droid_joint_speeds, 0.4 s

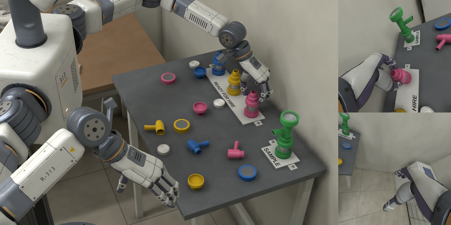R joints 114 88 -83 135 86 -86 47, 400 -330 319, 0 0 -100, 100 0 0, 96, tips 15 -12 123, 21 106 124, 4 106 125, -13 107 122, -28 104 102. L joints 87 57 -102 84 89 -39 1, 642 321 87, 0 0 -100, -90 44 0, 44, tips 15 -17 124, 24 -76 125, 6 -77 125, -10 -40 65, -22 -39 59. Torso joints 738. Base. Camera 561 -1046 1186, -11 74 -66, 99 14 -1

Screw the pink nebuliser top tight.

[0.00, 0.00, 0.00, 0.00, 0.00, 0.00, 0.00, 0.00, 0.000, 0.000, 0.000, 0.000, 0.000, 0.000, 0.000, 0.000, 0.000, 0.000, 0.000, 0.000, 0.000, 0.000, 0.000, 0.10, -0.12, -0.14, 0.30, -1.24, -0.58, 2.31, 0.54, 0.000, 0.000, 0.000, 0.000, 0.000, 0.000, 0.000, 0.000, 0.000, 0.000, 0.000, 0.000, 0.003, 0.002, 0.004, 0.001, 0.000, 0.000, 0.000]
